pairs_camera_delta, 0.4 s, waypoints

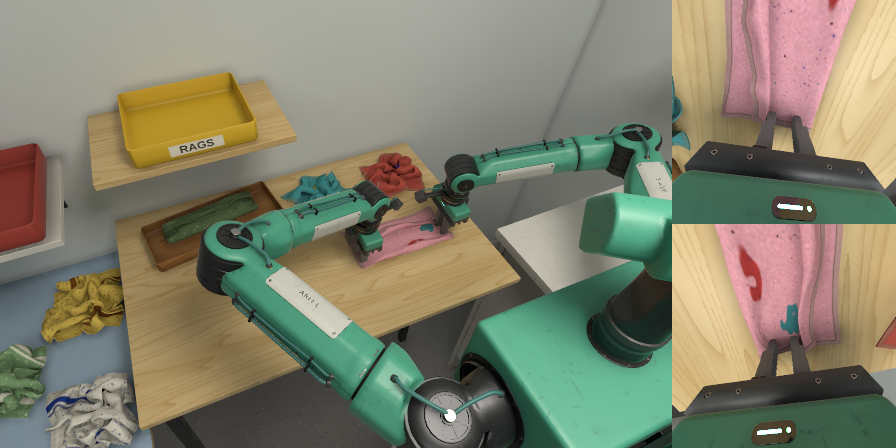R 289 6 1214, -4 61 79, -39 -74 54, 19. L 64 76 1149, -4 61 79, 39 74 -55, 24. Base. Camera 921, 1 -67 -74

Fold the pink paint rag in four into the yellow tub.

R: position x=-4 y=-7 z=+6 rotation rx=-0.1 ry=+0.0 rz=-0.1 grip=+18 | L: position x=-4 y=-6 z=+7 grip=+17 | base forward=+0 left=+0 turn_left=+0.0
